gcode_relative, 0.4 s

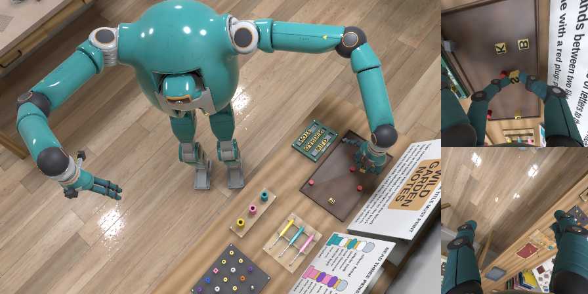R 529 -228 339, 0 0 -100, 0 100 0, 126, tips 0 -75 146, 12 74 147, -12 74 147. L 360 628 64, -3 -2 -100, 81 58 -4, 56, tips 0 15 145, 12 -104 128, -12 -13 148. Base. Camera 910 274 1361, -45 -11 -89, 0 99 -12

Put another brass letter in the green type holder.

T2 G91 G1 X-85.6 Y-70.1 Z7.3 A2.6 B-1.7 C-4.7 S41.6
